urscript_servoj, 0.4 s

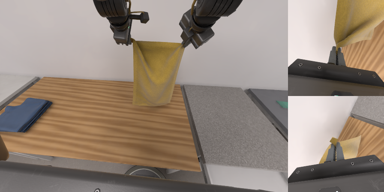R joints 145 16 -117 107 -65 3 52, 594 -133 671, 70 -1 -71, -57 -61 -55, 4. L joints 142 15 -119 101 -61 2 -101, 625 122 663, 70 -2 -71, -71 11 -70, 3. Torso joints 806. Base. Head 5 48. Camera 129 7 828, 67 6 -74, 9 -100 0
servoj([2.5370, 0.2803, -2.0469, 1.8730, -1.1263, 0.0509, 0.9053]) # right
rq_move(245) # right
servoj([2.4799, 0.2536, -2.0731, 1.7685, -1.0698, 0.0362, -1.7610]) # left
rq_move(248) # left
set_torso([0.806])
set_base([0.000, 0.000, 0.0000])
set_head([0.0882, 0.8378])

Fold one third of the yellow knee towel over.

servoj([2.5068, 0.2705, -2.0535, 1.8175, -1.1190, 0.0196, 0.9285]) # right
rq_move(251) # right
servoj([2.4366, 0.2197, -2.1063, 1.6429, -1.0322, 0.0290, -1.9076]) # left
rq_move(255) # left
set_base([0.000, 0.000, -0.0004])
set_head([0.0906, 0.8373])
